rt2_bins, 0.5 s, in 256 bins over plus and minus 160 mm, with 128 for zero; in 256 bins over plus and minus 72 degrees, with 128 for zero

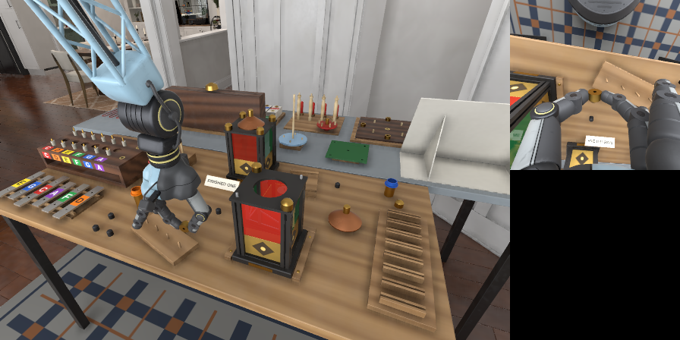R 512 -58 106, 7 1 -100, 2 100 1, 18, tips 0 -22 176, 30 108 170, 0 19 177, -30 95 177. Base. Camera 99 -362 541, 81 25 -53, 27 -96 -4

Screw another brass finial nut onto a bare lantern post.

0 150 148 131 133 124 73 250 128 128 128 128 128 128 128 128 128 128 128 128 128 128 128
